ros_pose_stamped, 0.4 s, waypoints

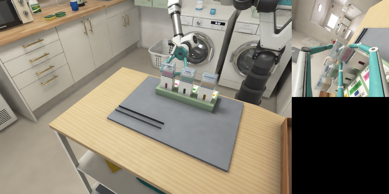R 500 -375 164, 99 8 -8, -8 3 -100, 64, tips 0 -36 199, 35 20 199, -34 21 199. Base. Camera 1164 -42 601, -63 -44 -64, -56 83 -3
pose: {position: {x: 0.4999, y: -0.3749, z: 0.1637}, orientation: {x: -0.530, y: 0.507, z: -0.454, w: 0.506}}
gripper: {position: 0.0644}
thumb: {thumb_x: 0.0000, thumb_y: -0.0358, thumb_z: 0.1985}
index: {index_x: 0.0345, index_y: 0.0204, index_z: 0.1990}
middle: {middle_x: -0.0341, middle_y: 0.0209, middle_z: 0.1990}
base: {forward: 0.0000, left: 0.0000, turn_left: 0.000}

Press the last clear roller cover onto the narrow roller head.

pose: {position: {x: 0.4979, y: -0.3741, z: 0.1605}, orientation: {x: -0.522, y: 0.486, z: -0.476, w: 0.515}}
gripper: {position: 0.0495}
thumb: {thumb_x: 0.0000, thumb_y: -0.0218, thumb_z: 0.1962}
index: {index_x: 0.0027, index_y: 0.0094, index_z: 0.1910}
middle: {middle_x: -0.0024, middle_y: 0.0094, middle_z: 0.1909}
base: {forward: 0.0000, left: 0.0001, turn_left: 0.000}
